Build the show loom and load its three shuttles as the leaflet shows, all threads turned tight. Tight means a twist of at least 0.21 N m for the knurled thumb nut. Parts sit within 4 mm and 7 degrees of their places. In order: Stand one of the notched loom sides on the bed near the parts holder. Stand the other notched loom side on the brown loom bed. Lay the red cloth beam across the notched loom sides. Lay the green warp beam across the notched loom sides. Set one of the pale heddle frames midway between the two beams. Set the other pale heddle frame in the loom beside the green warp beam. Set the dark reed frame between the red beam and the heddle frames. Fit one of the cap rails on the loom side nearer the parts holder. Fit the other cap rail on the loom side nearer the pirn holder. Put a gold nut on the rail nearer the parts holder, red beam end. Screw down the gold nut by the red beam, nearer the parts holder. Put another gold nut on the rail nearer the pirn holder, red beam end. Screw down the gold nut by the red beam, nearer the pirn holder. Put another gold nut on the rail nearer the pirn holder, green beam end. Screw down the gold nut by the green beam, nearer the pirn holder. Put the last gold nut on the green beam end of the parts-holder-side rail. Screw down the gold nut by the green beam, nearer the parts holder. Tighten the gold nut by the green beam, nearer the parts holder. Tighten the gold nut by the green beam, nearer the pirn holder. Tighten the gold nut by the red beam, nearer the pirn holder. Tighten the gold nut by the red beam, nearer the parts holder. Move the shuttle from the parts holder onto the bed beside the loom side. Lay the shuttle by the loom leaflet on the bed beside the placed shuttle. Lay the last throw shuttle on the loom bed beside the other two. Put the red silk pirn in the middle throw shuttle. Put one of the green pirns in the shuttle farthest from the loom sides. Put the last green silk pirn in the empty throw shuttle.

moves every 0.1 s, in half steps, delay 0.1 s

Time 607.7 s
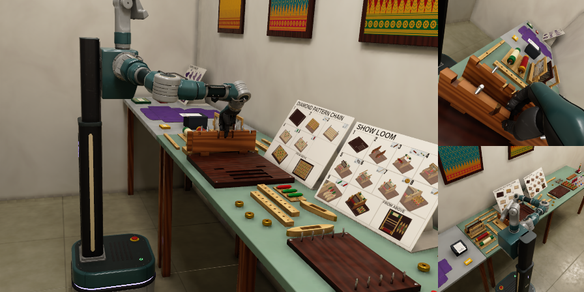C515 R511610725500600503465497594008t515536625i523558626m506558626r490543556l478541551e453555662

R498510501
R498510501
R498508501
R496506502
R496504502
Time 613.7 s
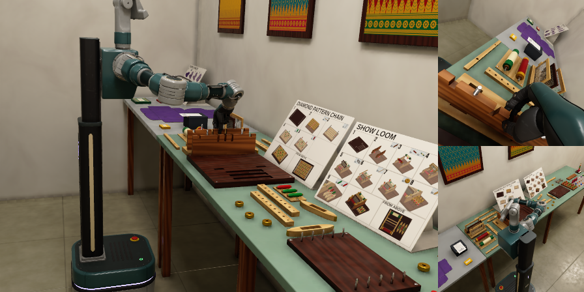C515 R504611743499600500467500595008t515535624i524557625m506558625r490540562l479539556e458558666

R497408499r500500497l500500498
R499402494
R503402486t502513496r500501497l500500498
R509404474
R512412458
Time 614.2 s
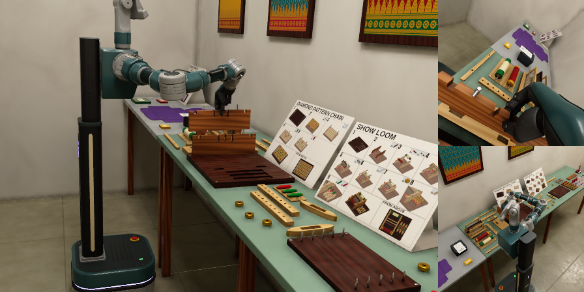C515 R505588741500600500467500594008t515534624i524557626m507558625r491540558l479540553e458554665

R519424439r499501499l500501498
R525442422e489480490
R531462410
R531482401r500501499l500501499
R534500398
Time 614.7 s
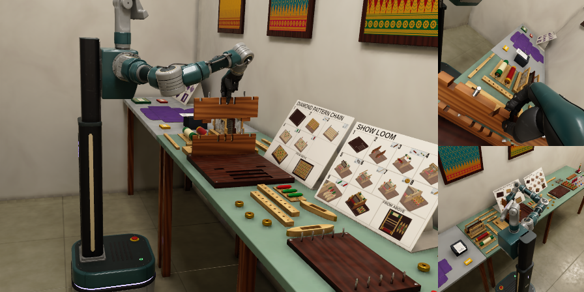C515 R512573722499600500467500595008t515534624i524557626m507558625r490541557l478541551e456549664

R533512396
R533518396
R533524401
R532534408
R526546419
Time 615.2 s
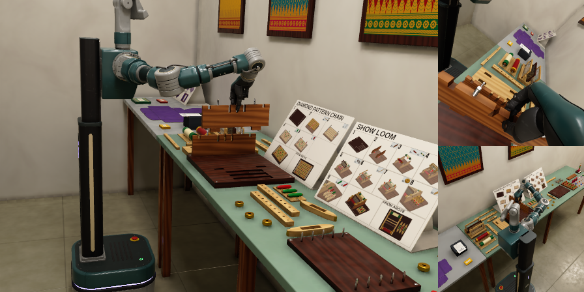C515 R521577696499600500467499595008t515534624i524557626m507558625r490542556l478542551e456549663

R522558431
R515566445e514510511
R512572462e511508510
R505574476
R501572487
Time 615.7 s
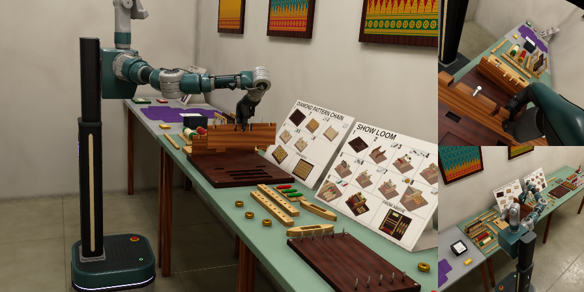C515 R527594680499600500467500595008t515534624i524557626m507558625r490542556l478542551e458551666

R499564494
R497548499
R497528503t503513496m499494497r500501500
R496510502
hold
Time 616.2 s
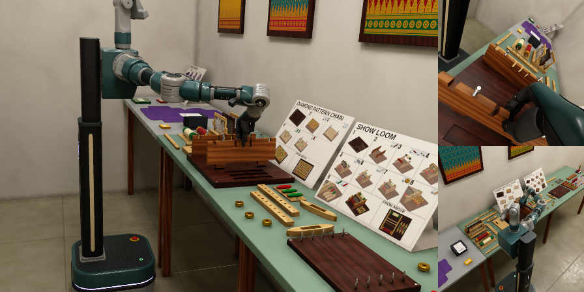C515 R527607679499600500467500594008t516534624i524557626m506557625r490543556l478542551e459555666

hold
R497496503
hold
hold
R495496504
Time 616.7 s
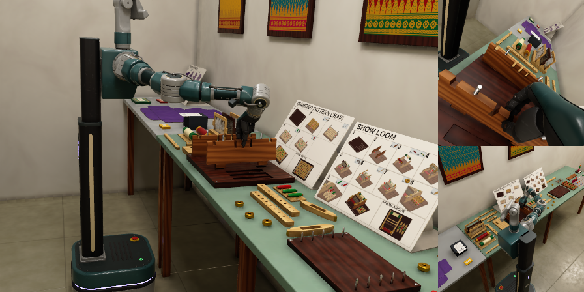C515 R527607679499600500467500594008t516534624i524557626m506557625r490543556l478542551e459556666

hold
hold
R496496502
hold
hold
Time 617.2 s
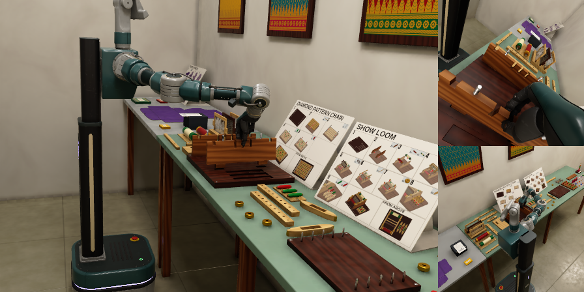C515 R527607679499600500467500594008t516534624i524557626m506557625r490543556l478542551e459555666

hold
R496498502501500502500
R497500503502498504500
R497502503
R497504503501498502500
R494506502
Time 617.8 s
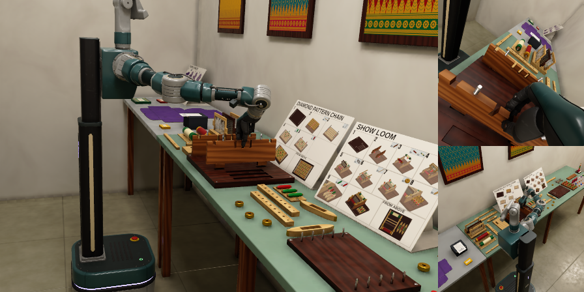C515 R527608679498600501467499594008t516534624i524557626m506557625r490543556l478542551e460556667

R494508502
R496508502
R496508502
R496508502
R496508502t501512496i499492497m500495498
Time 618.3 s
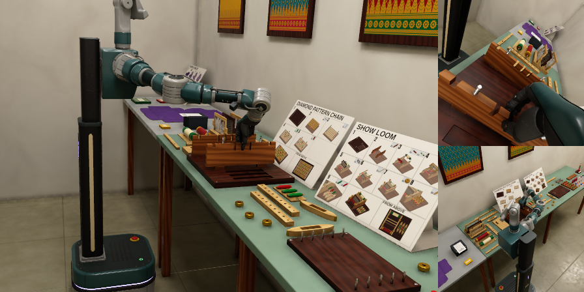C515 R527611679497600501466498594008t516534624i524557626m506557625r490543556l478542551e461557668

R496508502500500500500
R497508503
R496506502
R496502502
hold
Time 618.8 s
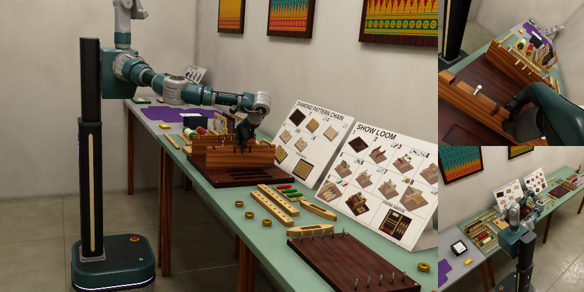C515 R527614679497600501466498594008t516534624i524556626m506557625r490543556l478542551e461558668

hold
hold
Re506488504
Re508480503
Re508478503
Re511482504
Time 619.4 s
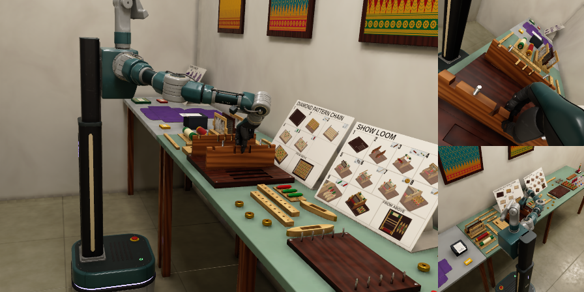C515 R527614679497600501466498594008t516534624i524556626m506557625r490543556l478542551e461556668

Re509482505
Re511482506
Re509480507
Re514482507
Re513484510
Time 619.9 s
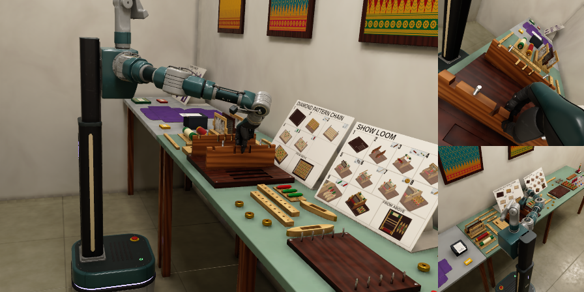C515 R527614679497600501466498594008t516534624i524556626m506557625r490543556l478542551e462550668

Re512484512
Re514480511
Re513478514
Re515476513
Re515476513
Re515476513
Re515476513
Re515476513
Re515476513
Re515476513
Re515476513
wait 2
Rt501507498i499496498m500498499
Rt500501500i500499500m500499500
Rt500499500i500501500m500501500
Rt500498500i500501500m500502500
Rt500498500i500502500m500502500
Rt500498500i500503500m500503500
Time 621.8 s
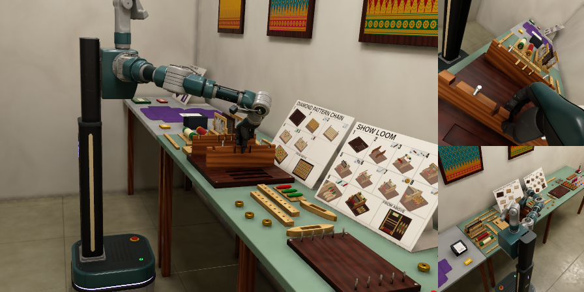C515 R527614679497600501466498594011t516532625i524558626m506558625r490543556l478542551e462549669

Rt500493500i500510500m500508500r500499502l500499501
Rt500488500i499514500m500513500r500499504l501498505
Rt500484500i499517500m500516500r500497505l500498504
Rt499488500i500512499m500513500r500498506l500500504
Ri500507499r500500504l500499504
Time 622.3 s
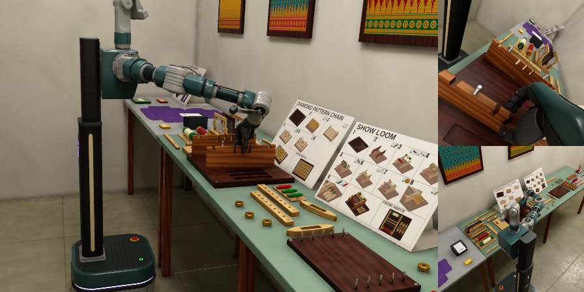C515 R527614679497600501466498594037t516520625i524573626m507572625r490541560l478540554e462549669

Rr500501503l501499504
Rr500500502
Rr500500502
Rr500499501l500500501
Rr500500501
R496490502
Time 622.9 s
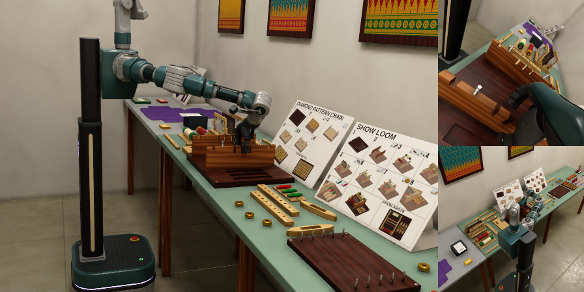C515 R527614679497600501466498594052t515513625i524580625m507580625r490540566l479539559e462549669

R496476502
R496452506
R493428514500502500500
R488422532500510500500
R478436560500520500500
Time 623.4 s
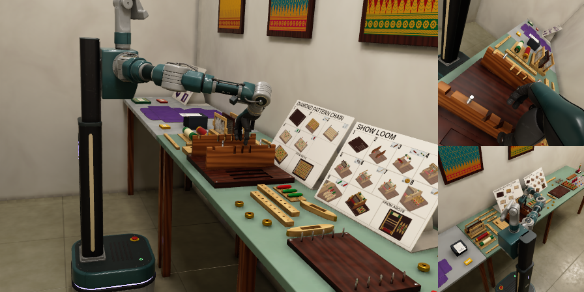C515 R527603681497600501467498594052t515513625i524580625m507580625r490540566l479539560e460546667

R472464586498528501500
R467492604500534500500
R465512611500536500500
R465520611500536500500
R466520613500536500500
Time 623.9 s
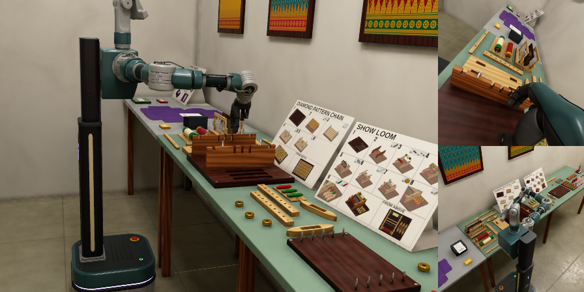C515 R519598704497600500493500600052t515513625i524580625m507580625r490540566l479539560e449545659

R466520613502538499500
R464522614502538499500
R464522612499538498500
R466522613499536498500
R466522613499536498500
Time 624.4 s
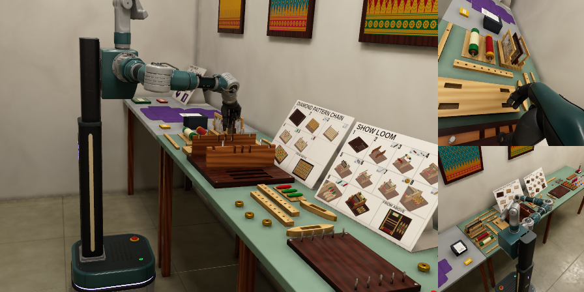C515 R511603733498600500526501597052t515513625i524580625m507580625r490540566l479539560e446547657

R466522613500538500500
R464520614502538499500
R464518612502538499500
R465518611501536497500
R466518613499538498500
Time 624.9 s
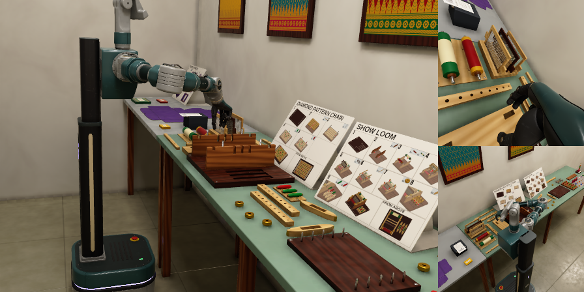C515 R503609761498600501555500584052t515513625i524580625m507580625r490540566l479539560e457548664

R466520613500538500500e593482593
R468520612500538500500e594478610
R469518609499538498500
R465520611499538498500
R465516611501538497500
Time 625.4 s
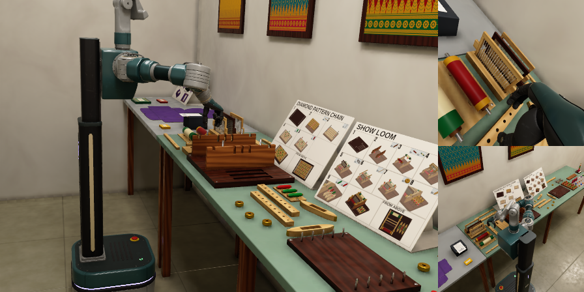C515 R495614789499600500579501562052t515513625i524580625m507580625r490540566l479539560e479547689

R466518608500536500500e548532645
R468518601500534500500e533524641
R472516586499528498500
R479510562499520498500
R485506537500512500500
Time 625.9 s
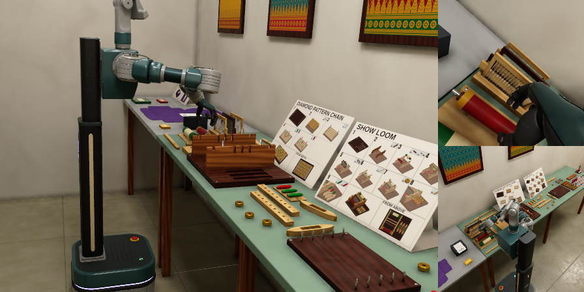C515 R487619814500600500593500537052t515513625i524580625m507580625r490540566l479539560e490555725

R494502516
R495500504500502500500
hold
R498500501
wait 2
R499502498
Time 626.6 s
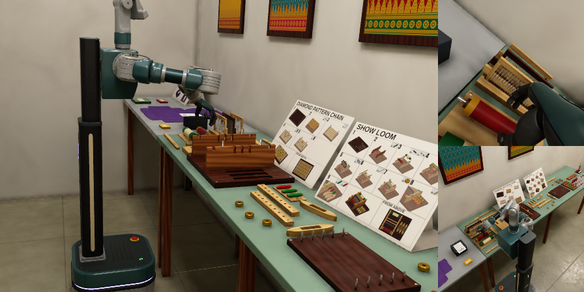C515 R486619817499600500594501533052t515513625i524580625m507580625r490540566l479539560e491557731

hold
hold
R498500501
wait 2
R496510502
R496526502
R496540502501500497500
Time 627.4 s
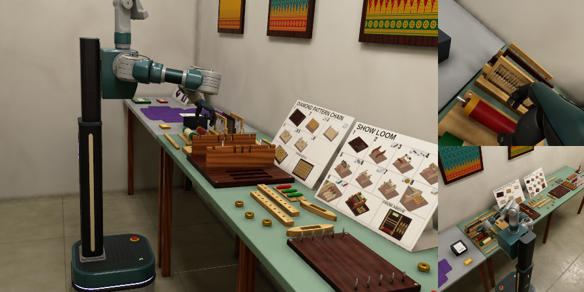C515 R486620817499600500594501533052t515513625i524580625m507580625r490540566l479539560e490557731

R497544503e497522503
R497542503e496520506
R498536501e497516503
R498522501
hold
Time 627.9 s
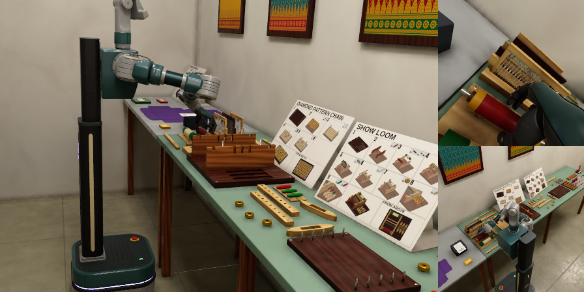C515 R486631817500600500594500533052t515513625i524580625m507580625r490540566l479539560e490563732

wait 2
R498500501
Rt500505500i500496500m500496500
Ri500495500m500495500
Rt500505500m500495500
Rt500505500i500496500m500495500
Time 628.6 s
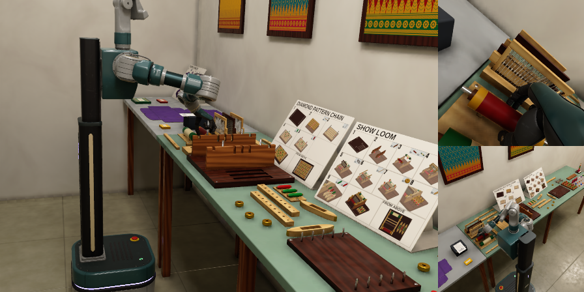C515 R486632817500600500594500533045t515517625i524577625m506577625r490540566l479539560e490563732

Rt500504500i500496500m500495500
Rt500504500i500496500m500495500
Rt500499500i500496500m500499500
Ri500496501
Rt500506499i500499500m500497499
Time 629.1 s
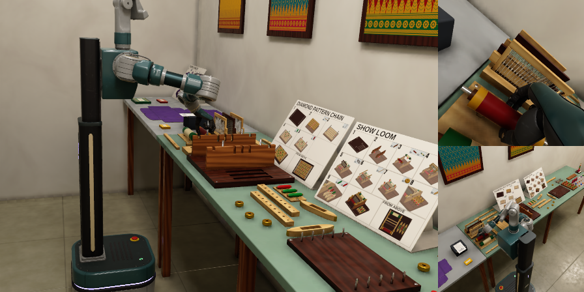C515 R486632817500600500594500533037t515519625i524572625m507571626r490540566l479539560e490563732

Rt501514497i499498499m500494498r500500497l500501498
Rt502520496i499495498m499492498l501500497
Rt501517496i499493498r500500497l501501497
R496492502m500491498r500500497l501501497
R496476502
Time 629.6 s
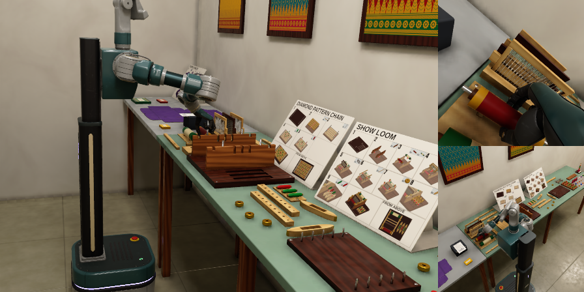C515 R486632817500600500594500533034t515522624i523571625m506571625r490540563l479539557e490563732

R499454498m500491497r500500497l500500498
R502430488r500500497l500500498
R507418471e506450458
R514422446r500501497l500501498e502444434
R520436421
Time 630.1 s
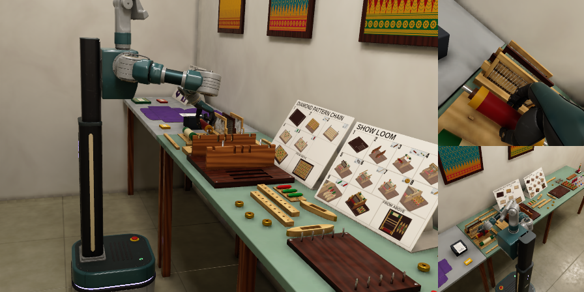C515 R487619815500600501594499533034t515522624i523571625m506571625r491540559l479540553e491557728

R526454404498500501500
R527466397r499501499l500501499
R528472394e459478376
R525474391e448478376
R522474390e436482377
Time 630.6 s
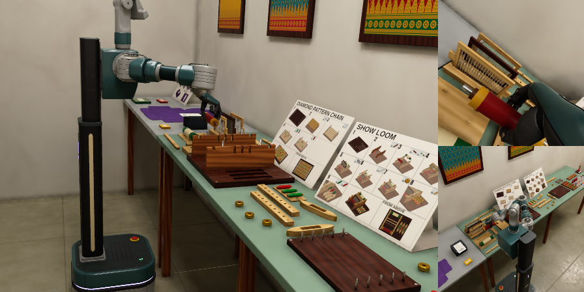C515 R494608790500600500594500533034t515522624i523571625m506571625r490542557l478542551e485548700

R518474390
R513472390
R509472389
R504472389
R500474389
